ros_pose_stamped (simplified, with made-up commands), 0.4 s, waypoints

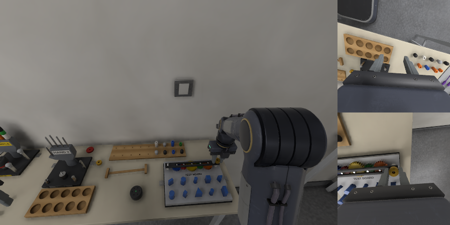R 429 -280 70, 0 0 -100, -3 -100 0, 27. L 286 533 152, 0 0 -100, -15 99 0, 57. Base. Camera 58 -8 658, 79 -8 -60, -9 -100 0
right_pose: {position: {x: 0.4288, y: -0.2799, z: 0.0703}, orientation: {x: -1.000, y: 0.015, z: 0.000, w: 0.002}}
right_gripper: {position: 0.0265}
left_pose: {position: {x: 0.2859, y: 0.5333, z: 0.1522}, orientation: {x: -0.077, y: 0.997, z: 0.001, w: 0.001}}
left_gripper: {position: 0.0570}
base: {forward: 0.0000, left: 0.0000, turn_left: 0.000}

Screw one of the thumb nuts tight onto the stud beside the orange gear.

right_pose: {position: {x: 0.4297, y: -0.2781, z: 0.0719}, orientation: {x: -0.955, y: -0.297, z: -0.001, w: 0.001}}
right_gripper: {position: 0.0365}
left_pose: {position: {x: 0.2858, y: 0.5340, z: 0.1521}, orientation: {x: -0.077, y: 0.997, z: 0.000, w: 0.001}}
base: {forward: -0.0001, left: 0.0001, turn_left: 0.000}
